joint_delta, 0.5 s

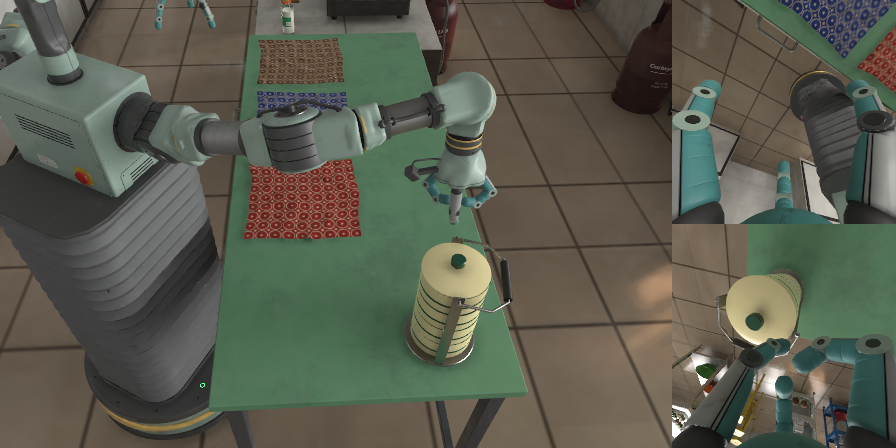R joints 28 117 -39 56 -116 118 82, 131 -803 1123, -13 -12 -98, 98 17 -15, 10, tips 0 0 147, 17 9 108, -17 10 108. L joints 119 21 -98 84 -104 118 -68, 507 90 1141, 0 0 -100, 0 -100 0, 142, tips 0 82 147, 71 -41 147, -71 -41 147. Torso joints 348. Base. Camera -576 -898 1847, 61 29 -74, 44 -90 1

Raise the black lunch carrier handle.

R438512540618453465425499t500500500i499500500m500500500 L501500500500500500500500
